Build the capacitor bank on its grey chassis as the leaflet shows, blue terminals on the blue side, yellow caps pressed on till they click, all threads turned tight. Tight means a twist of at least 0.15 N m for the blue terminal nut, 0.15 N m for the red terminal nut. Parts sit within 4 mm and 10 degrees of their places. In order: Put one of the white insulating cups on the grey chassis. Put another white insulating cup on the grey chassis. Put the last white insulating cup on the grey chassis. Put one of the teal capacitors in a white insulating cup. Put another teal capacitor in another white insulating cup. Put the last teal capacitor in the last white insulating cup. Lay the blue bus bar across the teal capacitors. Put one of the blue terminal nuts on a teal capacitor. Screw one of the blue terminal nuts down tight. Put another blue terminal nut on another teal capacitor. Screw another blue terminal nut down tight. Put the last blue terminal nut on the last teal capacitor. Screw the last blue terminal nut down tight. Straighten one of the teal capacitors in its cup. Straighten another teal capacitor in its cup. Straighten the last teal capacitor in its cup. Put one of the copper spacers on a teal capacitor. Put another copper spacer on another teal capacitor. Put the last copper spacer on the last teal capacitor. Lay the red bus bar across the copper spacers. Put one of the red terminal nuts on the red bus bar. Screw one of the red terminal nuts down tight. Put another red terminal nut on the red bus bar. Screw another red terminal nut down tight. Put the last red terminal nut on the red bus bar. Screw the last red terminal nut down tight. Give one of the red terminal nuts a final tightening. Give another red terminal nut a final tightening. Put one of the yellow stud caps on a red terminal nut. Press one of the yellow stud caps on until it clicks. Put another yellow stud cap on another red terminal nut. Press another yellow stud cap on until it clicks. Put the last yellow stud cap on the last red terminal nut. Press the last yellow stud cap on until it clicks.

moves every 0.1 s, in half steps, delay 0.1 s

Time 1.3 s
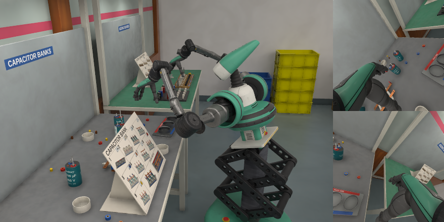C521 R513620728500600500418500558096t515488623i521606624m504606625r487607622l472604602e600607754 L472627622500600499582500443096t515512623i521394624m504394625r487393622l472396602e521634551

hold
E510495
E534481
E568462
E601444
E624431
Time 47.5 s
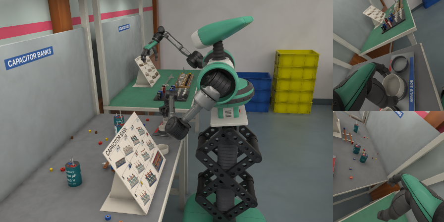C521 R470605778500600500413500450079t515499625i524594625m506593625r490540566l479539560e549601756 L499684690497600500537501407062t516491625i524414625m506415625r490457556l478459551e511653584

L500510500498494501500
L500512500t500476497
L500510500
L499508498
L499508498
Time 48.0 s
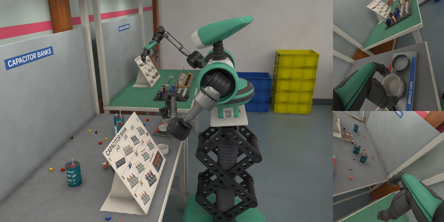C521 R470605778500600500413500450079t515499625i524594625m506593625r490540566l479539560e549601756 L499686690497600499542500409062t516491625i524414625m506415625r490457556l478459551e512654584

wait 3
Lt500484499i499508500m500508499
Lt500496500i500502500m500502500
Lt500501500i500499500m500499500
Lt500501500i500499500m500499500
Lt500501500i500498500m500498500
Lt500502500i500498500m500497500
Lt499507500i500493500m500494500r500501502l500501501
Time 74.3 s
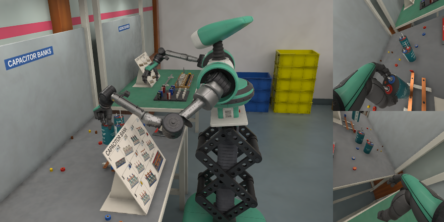C521 R471643778500600500413500450079t515500624i524594626m506594625r490540566l478539560e566606760 L425649597500600500545500411056t515489625i524417625m506419625r490457556l478459551e504631544

L559496581502542499500
L560496578500542500500
L563496578500540500500
L564496577502540499500
L564498577502540499500
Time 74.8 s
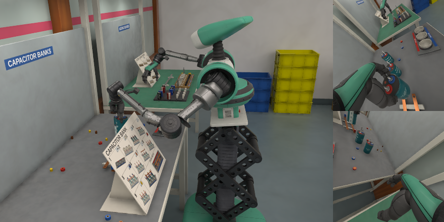C521 R471643778500600500413500450079t515500624i524594626m506594625r490540566l478539560e566606760 L438649615500600500514500401056t515489625i524417625m506419625r490457556l478459551e502634549

L566500576502540499500
L567500574500540500500
L570498574500540500500
L572500577503540500500
L575502578503540500500
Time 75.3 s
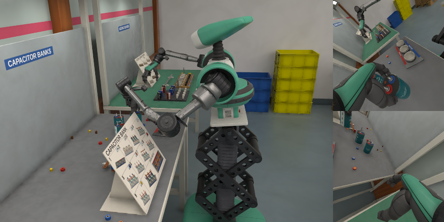C521 R471643778500600500413500450079t515500624i524594626m506594625r490540566l478539560e566606760 L455649635501600500478500402056t515489625i524417625m506419625r490457556l478459551e500636558

L577502576502540499500
L581502575500540500500
L585506577500540500500
L588510577502538499500
L588514574502536499500
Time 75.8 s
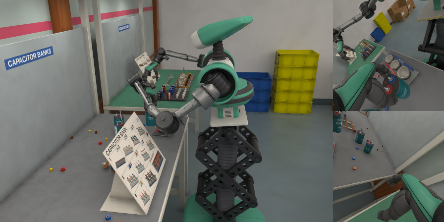C521 R471643778500600500413500450079t515500624i524594626m506594625r490540566l478539560e566606760 L476651655501600500445501416056t515489625i524417625m506419625r490457556l478459551e498639571

L585520567502532499500e499500541
L575526556502528499500e488484523
L550532536502520499500e487480506
L526534517500512500500e496492498
L507522505e500502497
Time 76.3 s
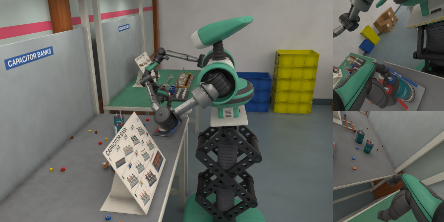C521 R471643778500600500413500450079t515500624i524594626m506594625r490540566l478539560e566606760 L493660669501600500426501432056t515489625i524417625m506419625r490457556l478459551e497637580

Le502504496
hold
L500496500
hold
L499498498500498500500
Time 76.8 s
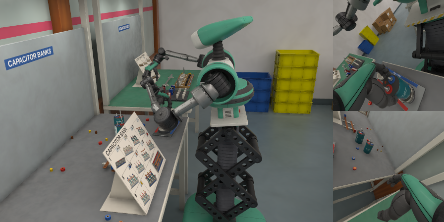C521 R471643778500600500413500450079t515500624i524594626m506594625r490540566l478539560e566607760 L494661669501600500426501433056t515489625i524417625m506419625r490457556l478459551e497638580

L497498500
L496498501498496501500
hold
L497496500497498503500
L497496500497498503500
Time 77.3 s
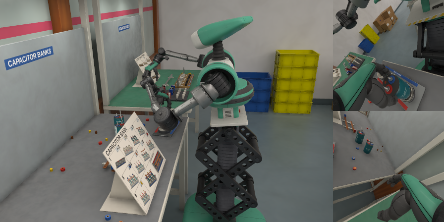C521 R471643778500600500413500450079t515500624i524594626m506594625r490540566l478539560e566607760 L493661669500600499428500431056t515489625i524417625m506419625r490457556l478459551e497638580

L497498500
L498500501498498501500
L500504500
L500506500
L502506499500510500500
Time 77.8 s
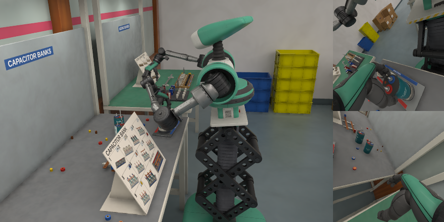C521 R471643778500600500413500450079t515500624i524594626m506594625r490540566l478539560e566607760 L492662669499600498429498430056t515489625i524417625m506419625r490457556l478459551e497637580

L502504499501520502500
L502502499501524502500
L500502500500524500500e489480512
L502502499500526500500e485472510
L503506500500524500500
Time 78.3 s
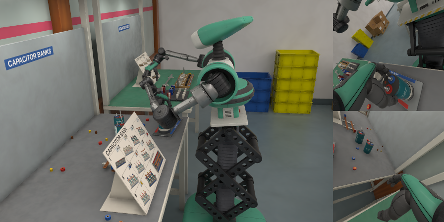C521 R471643778500600500413500450079t515500624i524594626m506594625r490540566l478539560e566606760 L492664669498600498418498443056t515489625i524417625m506419625r490457556l478459551e496636583

L503510500500516500500
L500508500
L499506498
L499506498
L500508500
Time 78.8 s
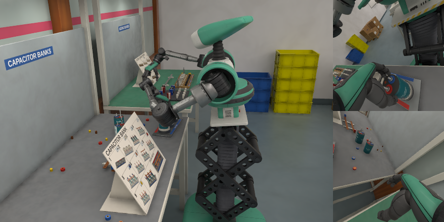C521 R471643778500600500413500450079t515500624i524594626m506594625r490540566l478539560e566606760 L492666669498600499413498452056t515489625i524417625m506419625r490457556l478459551e495634584

L500508500
L500508500
L499508498
L499508498
L500506500
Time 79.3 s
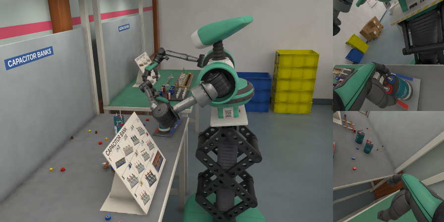C521 R471643778500600500413500450079t515500624i524594626m506594625r490540566l478539560e566606760 L492669669498600499413498452056t515489625i524417625m506419625r490457556l478459551e496635584

L500504500
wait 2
Lt501485499i498508500m500508499
Lt501500500i500501500m500501500
Lt500501500i500499500m500499500
Lt500501500i500498500m500498500
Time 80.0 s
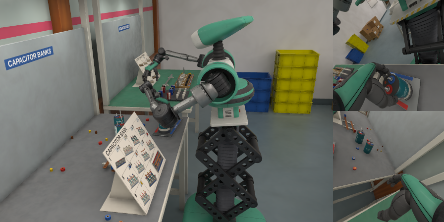C521 R471643778500600500413500450079t515500624i524594626m506594625r490540566l478539560e566606760 L492670669498600499413498451059t516492625i524417626m506419626r490457556l478459551e496635584

Lt500501500i500498500m500498500
Lt500501500i500497500m500497500
Lt499507500i500493500m500492500r500501504l500500502
Lt499505500i500495500l500501503
Lr500502507l501502506
Ll500501504
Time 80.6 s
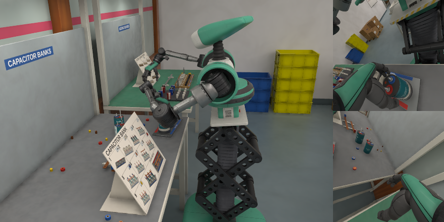C521 R471643778500600500413500450079t515500624i524594626m506594625r490540566l478539560e566606760 L492670669498600499413498451074t515498625i524409626m506409626r490459561l478460554e496635584

Lt500499500r500499503l500500503
Lr500500502l500500502
Lr500500502
Lr500501502l501500501
Ll501500501
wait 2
R489500478500506500500t500499500i500501500m500501500 L502474499
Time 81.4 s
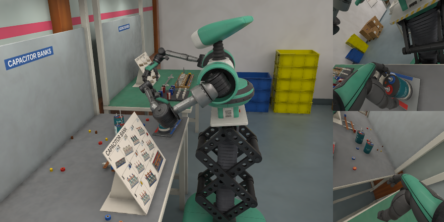C521 R471643778500600500413500450079t515500624i524594626m506594625r490540566l478539560e566606760 L492670669498600499413498451073t515497625i524409626m506409626r490460566l479461559e496635584

R475500453500512500500 L502444499e484474500
R463502426500520500500m500501500 L500414500e469448498
R455502412500526500500e498500501 L498402494500498500500e466438495
R452502402500530500500e490502498 L490402479500488500500e469436474
R449500399498532501500e479506494 L482412460499478498500e479446452
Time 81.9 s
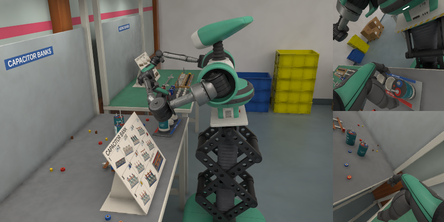C521 R462643760501600501406501467081t515499624i524595626m506594626r490540566l478539560e565607760 L491650668498600499414497449073t515497625i524409626m506409626r490460566l479461559e489624582

R451504397498534501500 L468426438502470499500
R449506399498536501500 L459436422502468499500
R450506400498538501500 L454448410500464500500
R450504400498538501500 L453454409500462500500
R452506402499538498500 L454460410500462500500
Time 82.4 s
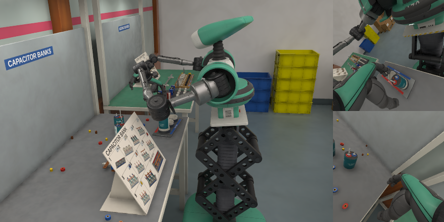C521 R450645737500600500400500495081t515499624i524595626m506594626r490540566l478539560e557610758 L483635651498600499431498428073t515497625i524409626m506409625r490460566l479461559e489618566

R450506403499538498500 L455464412499462498500
R450508403500538500500 L455466415499462498500e525480422
R450508403500538500500 L454468416500462500500e529478424
R449510401500538500500 L456470416500462500500
R450510400500538500500e415506426 L456472416500460500500
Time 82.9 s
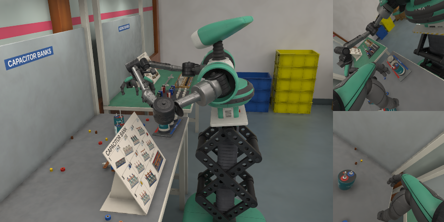C521 R437647712501600500404501528081t515499624i524595626m506595626r490540566l478539560e537617746 L471626629499600499459499409073t515497625i524409626m506409626r490460566l479461559e495614545

R450512400500536500500 L456474416500460500500
R450514403500534500500 L456472419500462500500
R453522406500530500500 L456474419500462500500
R457524410500526500500 L456474419500462500500
R465524429501520502500 L456476416500462500500
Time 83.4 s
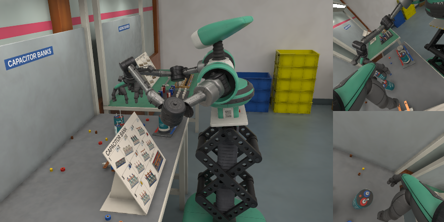C521 R424652685501600500418501557081t515499624i524595626m506595626r490540566l478539560e514618719 L459619605499600500496500400073t515497625i524409626m506409626r490460566l479461559e506609529

R475520450501514502500 L456474416500462500500
R487512476498508501500 L455476415500460500500
R496504493 L455476415500460500500
L452476412500462500500
L450476409500462500500
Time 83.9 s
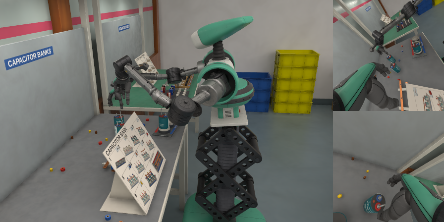C521 R420655678500600500422500562081t515499624i524595626m506595626r490540566l478539560e510618711 L447613583500600500530500405073t515497625i524409626m506409626r490460566l479461559e514605521

L449480404500462500500
L449486401500462500500
L449492404498466501500
L451500410498470501500
L461508428498476501500
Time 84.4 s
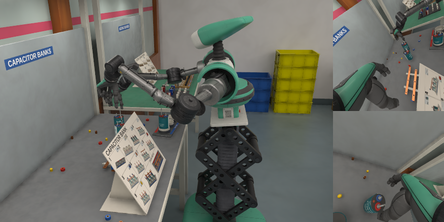C521 R420655678500600500421500562081t515499624i524595626m506595626r490540566l478539560e510618711 L435610560500600500556500417073t515497625i524409626m506409626r490460566l479461559e516602519

L472514450500484500500
L486510475500492500500
L495504491
hold
hold
